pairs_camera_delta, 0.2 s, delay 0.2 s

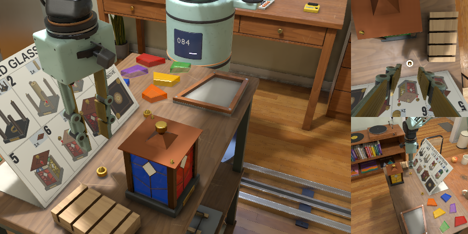R -177 35 769, 2 80 60, -67 46 -58, 44. Camera 1472, -1 -80 -60

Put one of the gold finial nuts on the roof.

position x=+1 y=+54 z=+40 rotation rx=-0.7 ry=-13.4 rz=-9.8
